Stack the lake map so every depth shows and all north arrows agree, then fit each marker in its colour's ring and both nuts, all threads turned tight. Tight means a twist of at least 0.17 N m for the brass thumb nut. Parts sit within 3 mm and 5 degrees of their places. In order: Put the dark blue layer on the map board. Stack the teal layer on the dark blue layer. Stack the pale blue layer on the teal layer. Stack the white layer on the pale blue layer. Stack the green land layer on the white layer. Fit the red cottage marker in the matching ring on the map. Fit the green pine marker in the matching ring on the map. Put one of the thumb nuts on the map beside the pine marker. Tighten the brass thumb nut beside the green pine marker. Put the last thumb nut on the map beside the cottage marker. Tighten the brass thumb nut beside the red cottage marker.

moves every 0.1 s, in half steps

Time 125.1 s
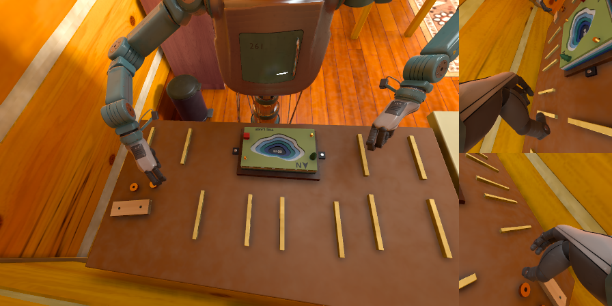C562 R425654314501600492537492407041t515519624i523575625m506575625e398612409 L597647325506589454578524557028t516483607i516424607m506457574e659587410

R420560490512520501500
R436560494508516502500
R454548494506512502500
R472532495
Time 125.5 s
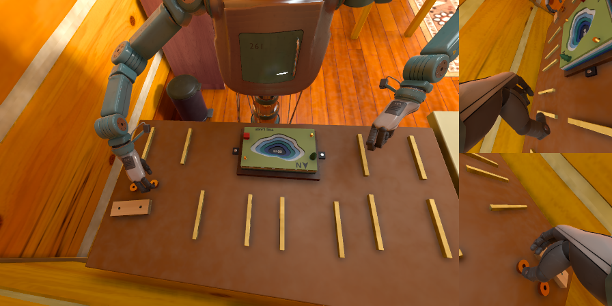C562 R411666313500600499526499403041t515519624i523575625m506575625e400615408 L596647325506589454578524557028t516483607i516424607m506457574e659587410

R488516497501504502500
hold
R500500500500500500500
hold
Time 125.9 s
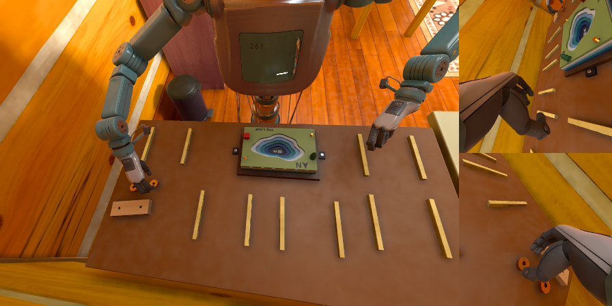C562 R409668313500600500524500403041t515519624i523575625m506575625e400616407 L597647325506589454578524557028t516483607i516424607m506457574e659587410

hold
R500510500
R499522502
R499534502
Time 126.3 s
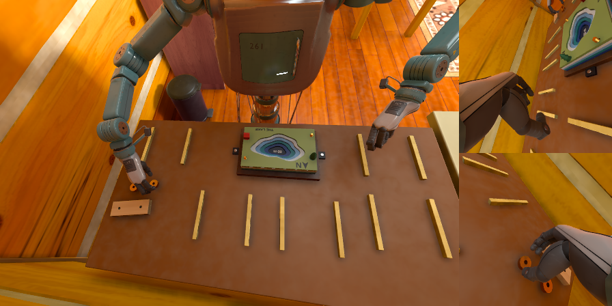C562 R409671313500600500524500403041t515519624i523575625m506575625e400616407 L597647325506589455578524557028t516483607i516424607m506457574e659587410

R498538499
R500534500
R500524500
hold
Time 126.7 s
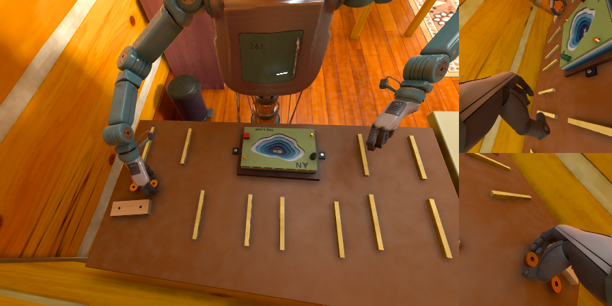C562 R409677313500600500524500403041t515519624i523575625m506575625e402619407 L597647325506589455578524557028t516483607i516424607m506457574e659587410

R500504500
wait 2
R499500502t500502500i500497500m500497500
Rt500505500i500495500m500495500
Ri500495500m500495500
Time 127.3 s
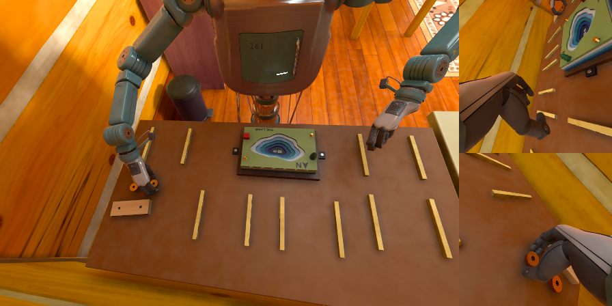C562 R409677313500600500524500403037t515521624i523572625m506572625e402619407 L597647325506589455578524557028t516483607i516424607m506457574e659587410

Rt500504500i500495500m500495500
Rt500504500i500495500m500495500
Ri500495500m500495500
Rt500504500i500494500m500495500
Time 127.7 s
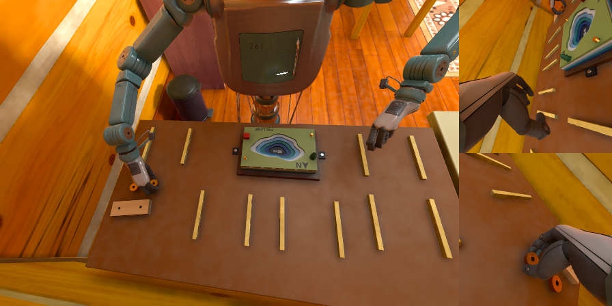C562 R409677313500600500524500403027t515525624i524567626m506567625e402619407 L597647325506589455578524557028t516483607i516424607m506457574e659587410

Rt500501500i500499500m500499500
R500490500t500507499i500498499m500498499
R500478500t501513496i499495498m500495497
R498456499t501516496i499493498m500493497
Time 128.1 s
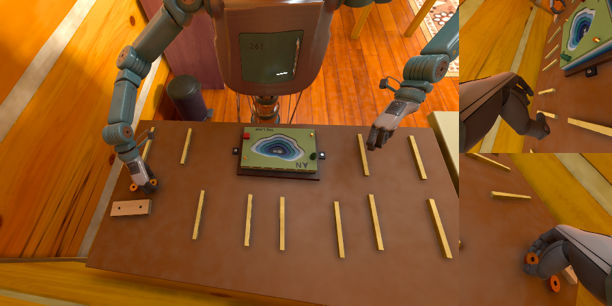C562 R409675313500600500524500403024t516526624i524565625m506566625e402618407 L597647325506589455578524557028t516483607i516424607m506457574e659587410

R500442500
R500434500t501515496i499492498m499491497
R500438500
R500450500
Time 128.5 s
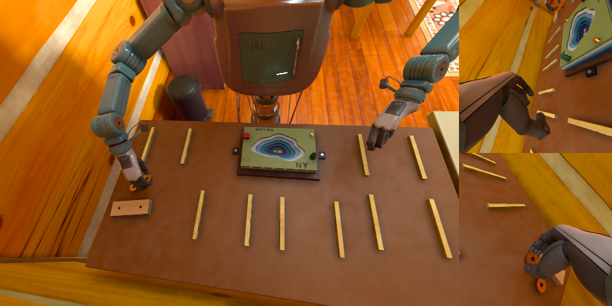C562 R409663313500600500524500403023t516527624i524564625m506565625e399614408 L597647325506589454578524557028t516483607i516424607m506457574e659587410

R500466500
R500484500
R500494500
hold
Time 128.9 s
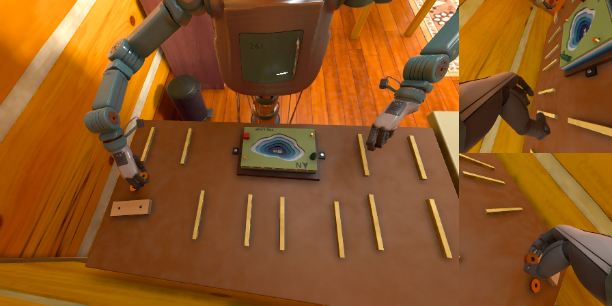C562 R409658313500600500524500403023t516527624i524564625m506565625e398612408 L597647325506589455578524557028t516483607i516424607m506457574e659587410

hold
R508498502498496499500
R519496505498492499500
R537492510500486500500
R555488512500478500500
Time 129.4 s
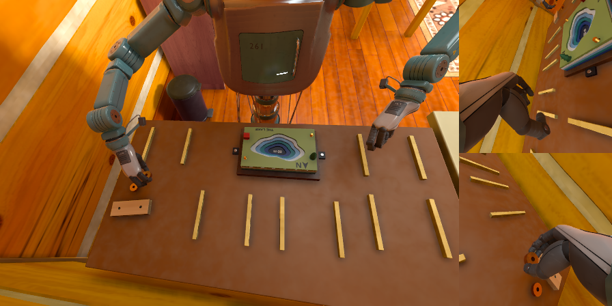C562 R413657314500600499530499405023t516527624i524564625m506565625e398612408 L596647325506589454578524557028t516483607i516424607m506457574e659587410

R574486517500470500500e499494498
R587484523500464500500
R593486524500462500500
R595490525502462499500
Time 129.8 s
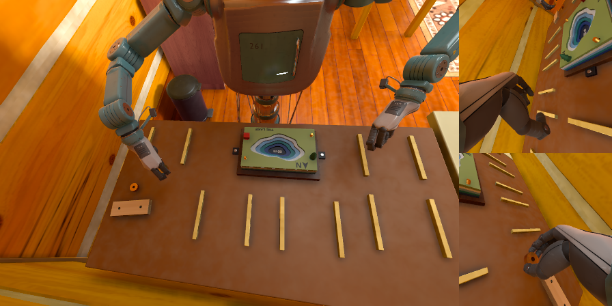C562 R430654318500600499552499415023t516527624i524564625m506565625e398612407 L597647325506589455578524558028t516483607i516424607m506457574e659586410

R595492525502462499500
R597492523501462498500
R597494523500460500500
R595496525500460500500t500515496m500492497
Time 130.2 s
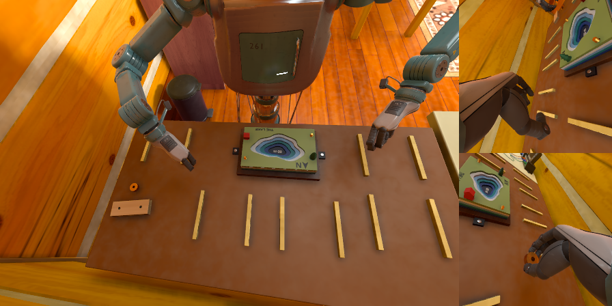C562 R448653323500600500571500430023t516527624i524564625m506565625e402615402 L597647325506589455578524558028t516483607i516424607m506457574e659586410

R595496525501462498500
R597496525501462498500
R597496523500462500500
R595496523500460500500
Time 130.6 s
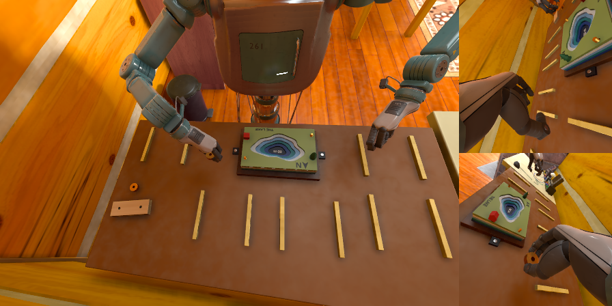C562 R471652329500600500590500456023t516527624i524564625m506565625e409619394 L597647325506589455578524558028t516483607i516424607m506457574e659586410

R595498525501460498500
R595498525501462498500
R595500525500462500500
R595502525500462500500
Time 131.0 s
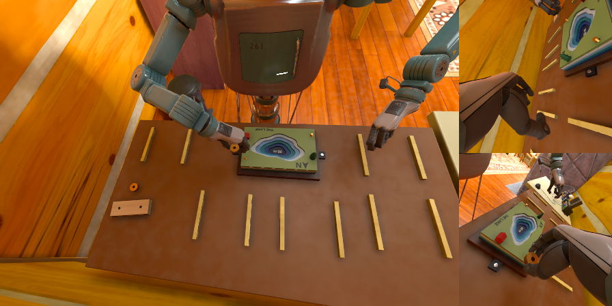C562 R492652334500600500599500484023t516527624i524564625m506565625e420622384 L596647325506589455578524558028t516483607i516424607m506457574e659586410

R595502523500462500500
R597502523501462498500
R597502525501462498500
R595504525500462500500
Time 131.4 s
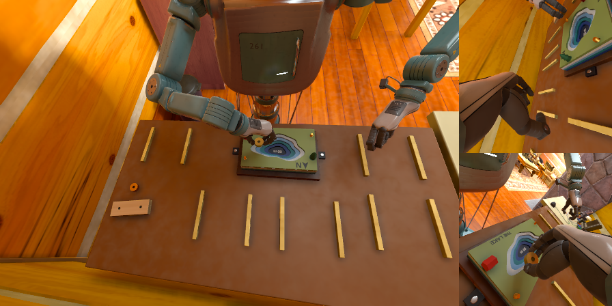C562 R512652339501600500599499512023t516527624i524564625m506565625e435624374 L597647325506589455578524558028t516483607i516424607m506457574e659586410

R595502525500462500500
R595502525500460500500
R595506525500460500500
R595510525501462498500
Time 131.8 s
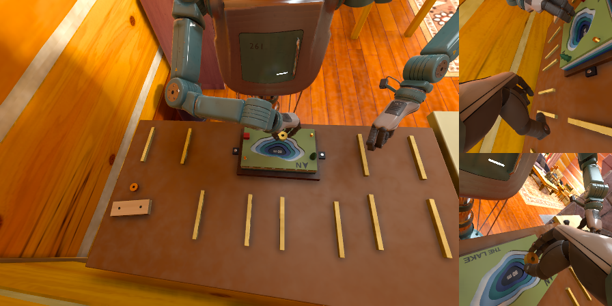C562 R530653343500600501593500537023t516527624i524564625m506565625e454622367 L597647325506589455578524558028t516483607i516424607m506457574e659586410

R595514525499464498500e593480483
R591518524498464499500e589464482
R577520520498468499500e579458483
R562520516500474500500e567462488
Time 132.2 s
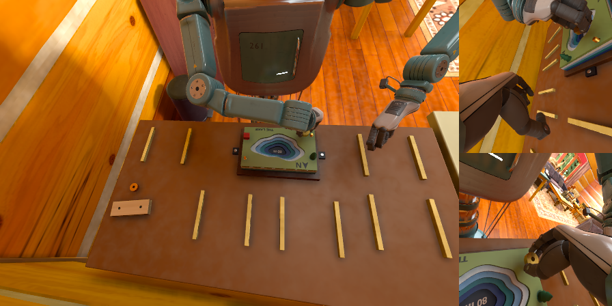C562 R552657349500600500578500563023t516527624i524564625m506565625e473616363 L597647325506589455578524558028t516483607i516424607m506457574e659586410

R543514509501484498500e549472494
R526508505501490498500e529482499
R512504503
hold
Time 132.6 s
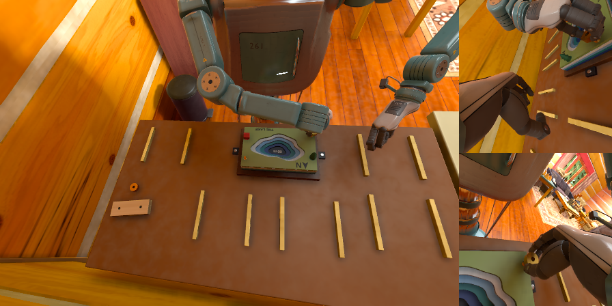C562 R558659350501600501572499570023t516527624i524564625m506565625e480612363 L597647325506589454578524558028t516483607i516424607m506457574e659586410

hold
hold
R498504499498500501500
R496508499e495494497
R498510499e495492495
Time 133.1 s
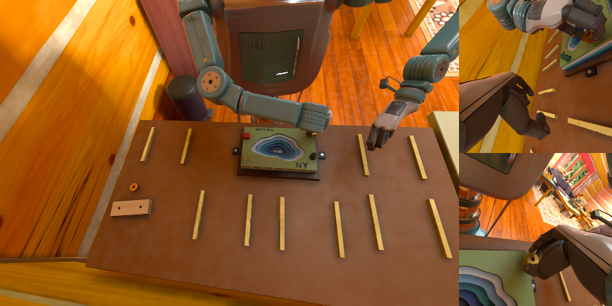C562 R558660350500600500572500570023t516527624i524564625m506565625e480611362 L597647325506589455578524557028t516483607i516424607m506457574e659586410

R498508499t499515496m500493498e497492495
R501508498e499494498
R500508500e499494498
R500508500e499494498
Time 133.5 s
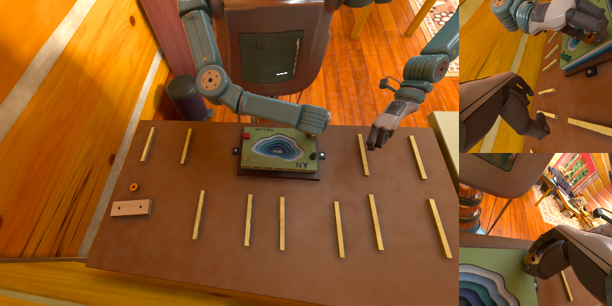C562 R558662350500600500572500570023t514527624i524564625m506566626e480610362 L597647325506589454578524557028t516483607i516424607m506457574e659587410

R500504500500508500500e491494496
R501504498499544502500e456502495
R501504498499584502500
R501506498500600500500e422512498
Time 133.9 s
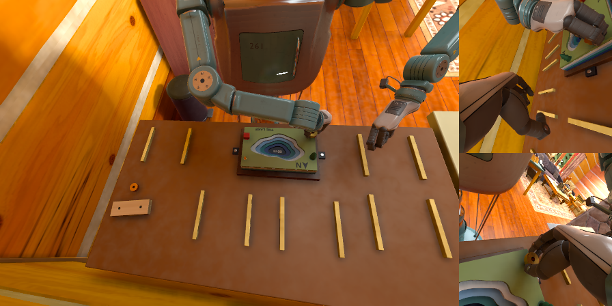C562 R558662350499600499585501553023t514527624i524564625m506566626e472610360 L597647325506589454578524558028t516483607i516424607m506457574e659586410

R501504498501598498500e441536512
R501504498501566498500
R501504498501530498500
Rt502515496m500492497e499510504
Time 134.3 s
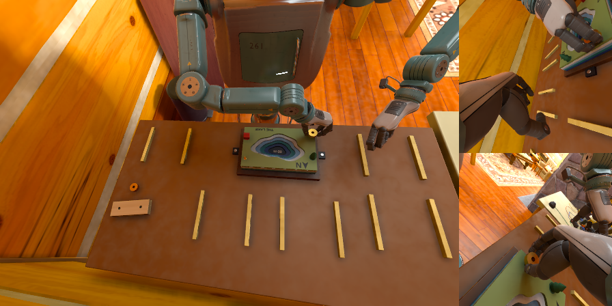C562 R558662350500600500600500499023t514527624i524564625m506566626e464614362 L596647325506589455578524557028t516483607i516424607m506457574e659586410

hold
hold
Rt502513497i499494498m500493498
Rt500506499i499497499m500497499
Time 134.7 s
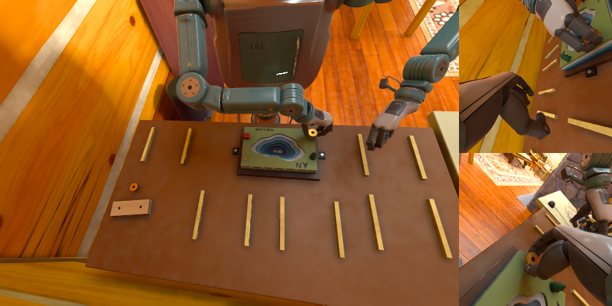C562 R558663350500600500600500499024t515526624i524564625m507566625e464615362 L597647325506589454578524557028t516483607i516424607m506457574e659586410

Rt499500500i500501500m500501500
Rt500499500i500501500
Rt500499500i500502500m500502500
Rt500498500i500502500m500502500
Rt500496500i500505500m500505500
Rt500493500i500509500m500507500
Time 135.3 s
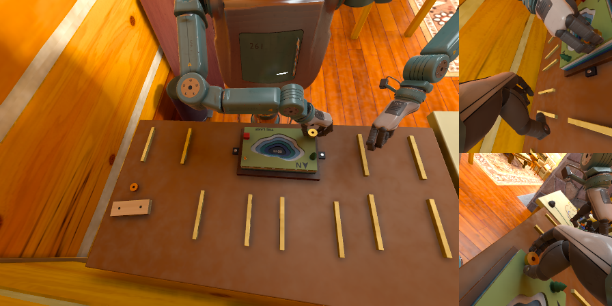C562 R558663350500600500600500498030t514523624i524567625m507569625e464615362 L597647325506589455578524557028t516483607i516424607m506457574e659586410

Rt500496500
Ri500504500
R500500500500498500500t501500500
R498496499499470502500
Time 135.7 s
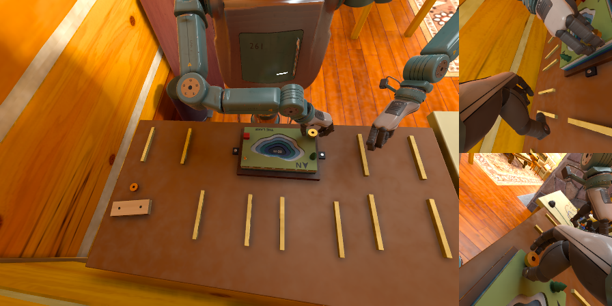C562 R558663350500600500600500499041t515519624i524574625m507575625e464615362 L597647325506589454578524557028t516483607i516424607m506457574e659586410

R498492499499432502500
R500488500500410500500e554474491
R500486500501404498500e570466493
R501486498501404498500e587466500
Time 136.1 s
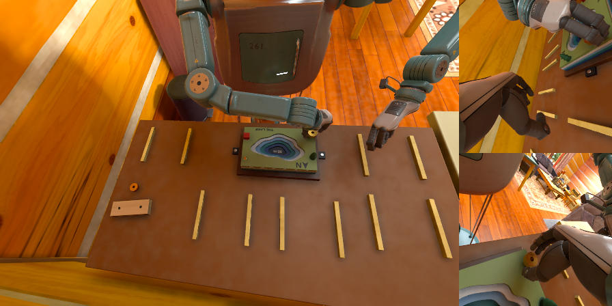C562 R557661350499600500584501554041t515519624i524574625m507575625e474610361 L597647325506589455578524558028t516483607i516424607m506457574e659586410

R500488500500406500500e598468513
R504494507500436500500e573480515
R508500517498472499500
R498506524
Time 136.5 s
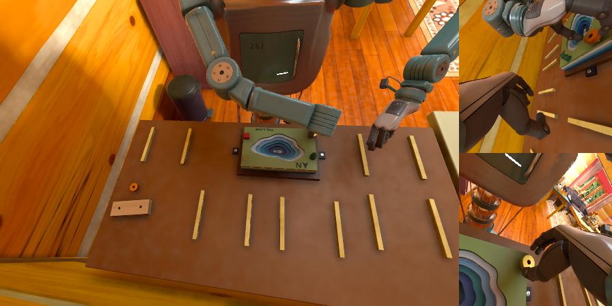C562 R558660351500600500551500586041t515519624i524574625m507575625e488606363 L597647325506589454578524558028t516483607i516424607m506457574e659587410

R487506534
R494506540
R510504540
R530504528t501503500
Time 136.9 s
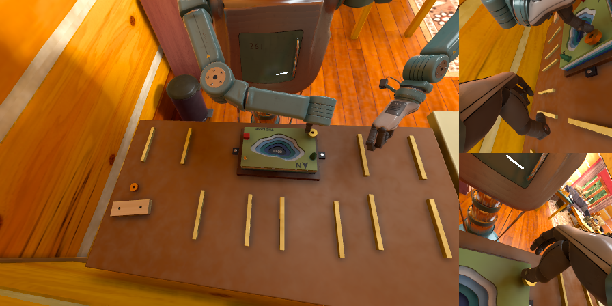C562 R558660359500600499551501586045t516515625i524574625m507575625e483609362 L596647325506589455578524557028t516483607i516424607m506457574e659587410

R543502511t499505500
R542502488
R531502467t494502500e551474511
R509502459t495499500e534472505
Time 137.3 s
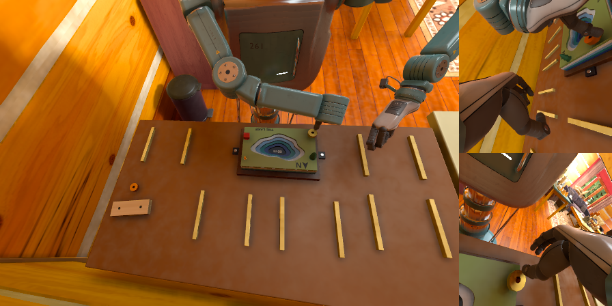C562 R565660358500600500551500586036t517524624i524574625m507575625e493606365 L597647325506589454578524558028t516483607i516424607m506457574e659586410

R486502457t495496500
R466504471t497494500
R457502489t500493500
R460502510t503493501
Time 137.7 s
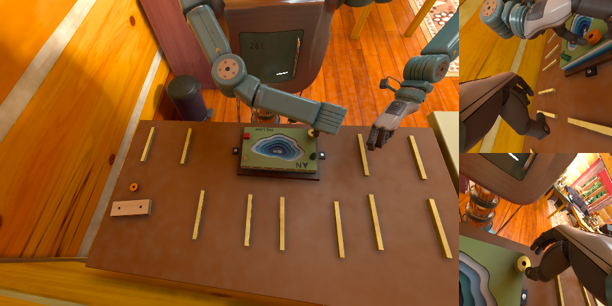C562 R562660352500600499551501586037t510523624i524574625m507575625e490605363 L597647325506589455578524558028t516483607i516424607m506457574e659586410

R472504530
R491504541t505496501
R510504542t506499501
R530504528t507503500
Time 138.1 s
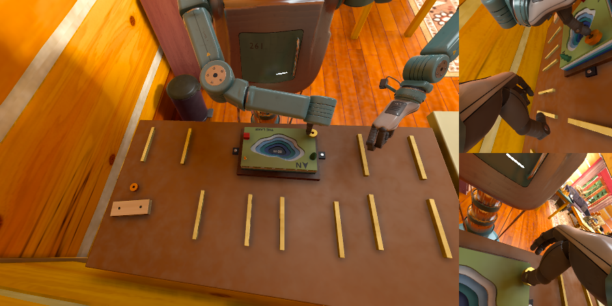C562 R557660357500600498551501586048t511511624i524574625m507575625e483607362 L596647325506589455578524557028t516483607i516424607m506457574e659586410

R542504515t506509500
R543504495t500514499
R535504476t495518499e553480512
R518504461t489516499e537476508
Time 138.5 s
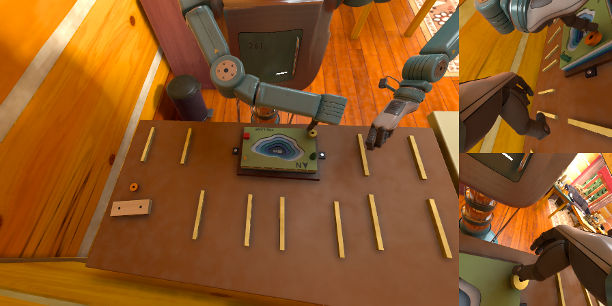C562 R563660358498600499552502585049t533511624i524574625m507575625e492605364 L596647325506589454578524557028t516483607i516424607m506457574e659586410

R499504456t484511500
R474504466t485498502
R458506487t485493502
R458506512t487490502
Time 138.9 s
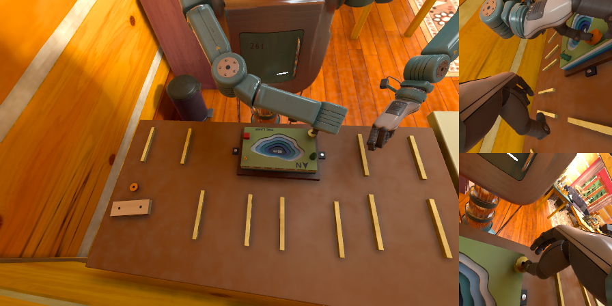C562 R561660352500600499551501586028t516532622i524574625m507575625e490604362 L597647325506589454578524558028t516483607i516424607m506457574e659586410

R470506529t491487502
R492506537t497486502
R511506538t502487502
R526506527t507491502
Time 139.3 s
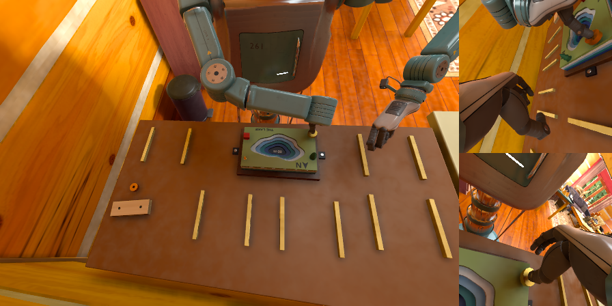C562 R559661359500600498551501586043t501517623i524574625m507575625e484606361 L597647325506589455578524557028t516483607i516424607m506457574e659586410

R539504510t510497501
R538506487t512503501
R528508470t508508500
R508510461t502510500
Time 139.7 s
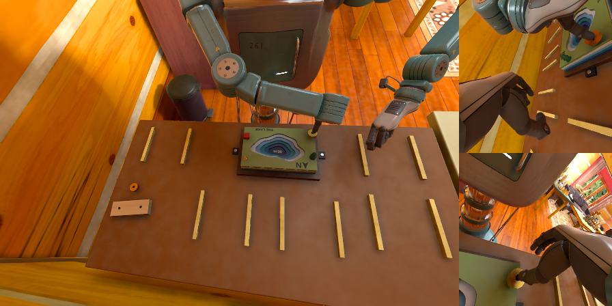C562 R565660357500600498552502586048t520512625i524574625m507575625e493604364 L596647325506589454578524557028t516483607i516424607m506457574e659586410

R487510462t497509500
R470510474t495506500
R459510491t493501500
R460510512t495495501e445510482
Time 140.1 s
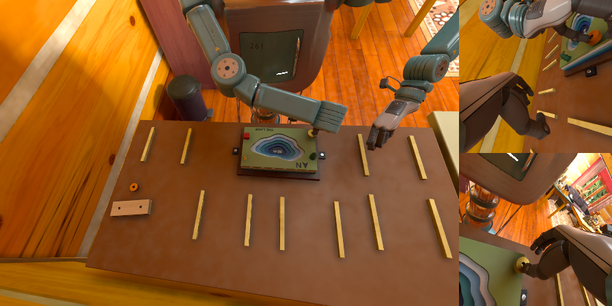C562 R561660352500600498551501586032t515528623i524574625m507575625e490604363 L597647325506589454578524557028t516483607i516424607m506457574e659586410

R470510529t499491501
R490510539t503490502
R511510538t506491502
R528510526t509494502
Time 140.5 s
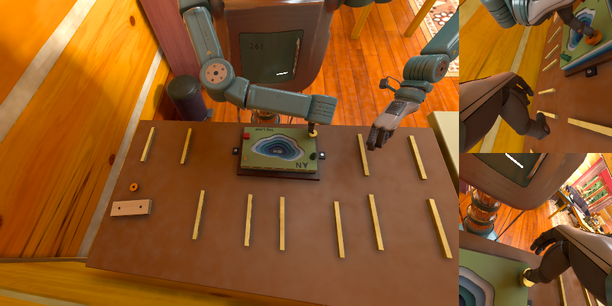C562 R559660359500600498551502586044t508516624i524574625m507575625e484605361 L597647325506589454578524557028t516483607i516424607m506457574e659586410

R539510508t510499501
R536512487t507504500
R524512471t502508500
R503512464t496509500
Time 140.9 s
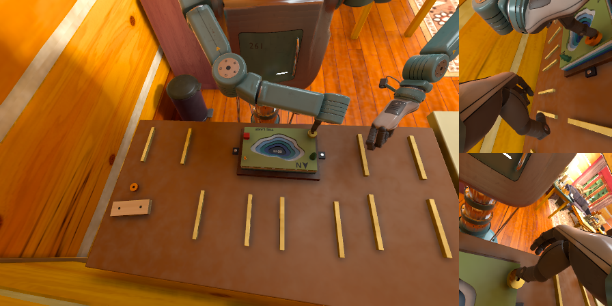C562 R565660358499600498551502586048t525512625i524574625m507575625e493604364 L596647325506589454578524557028t516483607i516424607m506457574e659586410

R485510463t494507500
R470510474t492502500e476500490
R459508491t490497500
R462508511t488492501
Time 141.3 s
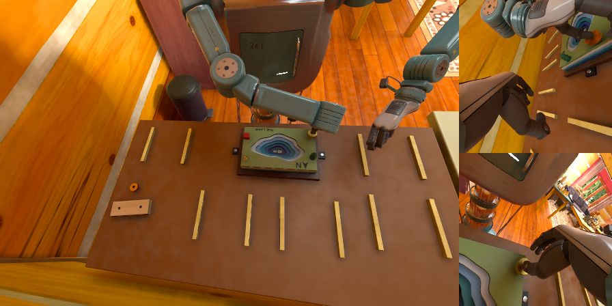C562 R560661353500600499551501586029t518531622i524574625m507575625e489604362 L597647325506589454578524557028t516483607i516424607m506457574e659587410

R470506527t493487502
R489506536t499484502
R509506537t506486502
R527506524t510490502
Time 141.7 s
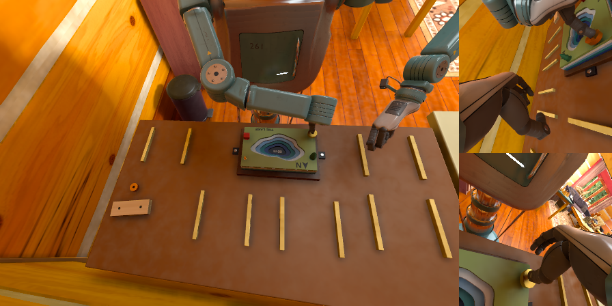C562 R558661358501600498551501586040t502519623i524574625m507575625e484606361 L597647325506589455578524557028t516483607i516424607m506457574e659587410

R537506508t513496502
R535506486t513502501
R525508469t508507501
R504508462t502509500
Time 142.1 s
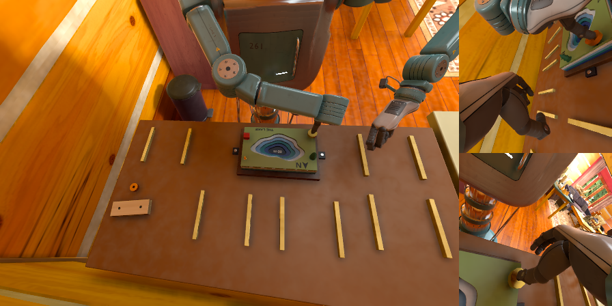C562 R565661357499600499551501586048t524512625i524574625m507575625e493605364 L596647325506589454578524557028t516483607i516424607m506457574e659586410

R485508463t496507500
R469508475t494503500
R459508491t492496501
R460508510t490490502
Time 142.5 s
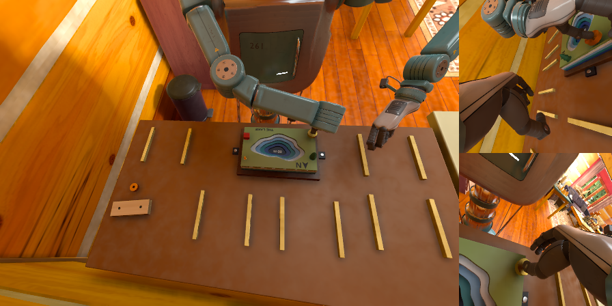C562 R561661353500600499551501586030t521529623i524574625m507575625e489605363 L597647325506589454578524557028t516483607i516424607m506457574e659587410

R468508527t494486502e452508487
R477502523t500483503
R486496507t508484503
R493494486t511486503
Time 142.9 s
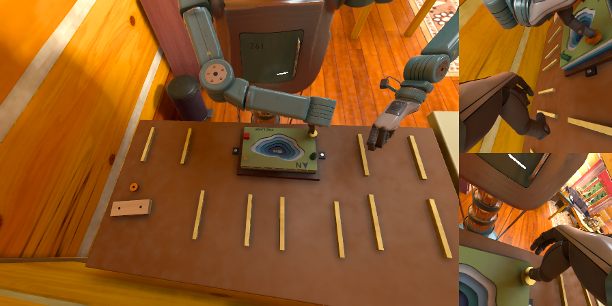C562 R557660357501600499550501586036t503524623i524574625m507575625e483606361 L597647325506589454578524558028t516483607i516424607m506457574e659586410

R495498470t514486502
R497504464t514488501
R504506470t504502500
R505510483t499507499
